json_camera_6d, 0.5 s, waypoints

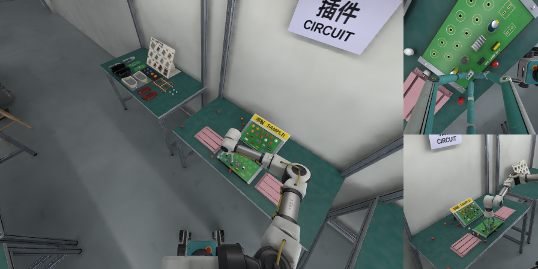R 177 176 1186, -1 56 83, -57 68 -47, 16, tips 0 -16 200, 12 8 199, -12 7 199. Base. Camera 1882, 0 -58 -81
{"arm": {"position": [0.177, 0.176, 1.186], "rotation": [0.824, 0.470, -0.316, -0.566, 0.679, -0.468], "gripper": 0.016, "thumb": [0.000, -0.016, 0.200], "index": [0.012, 0.008, 0.199], "middle": [-0.012, 0.007, 0.199]}, "base": [0.000, 0.000, 0.000]}

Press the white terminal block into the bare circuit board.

{"arm": {"position": [0.177, 0.173, 1.190], "rotation": [0.825, 0.459, -0.330, -0.566, 0.669, -0.482], "gripper": 0.002, "thumb": [0.000, -0.007, 0.199], "index": [0.005, 0.003, 0.199], "middle": [-0.005, 0.003, 0.199]}, "base": [0.000, 0.000, 0.000]}
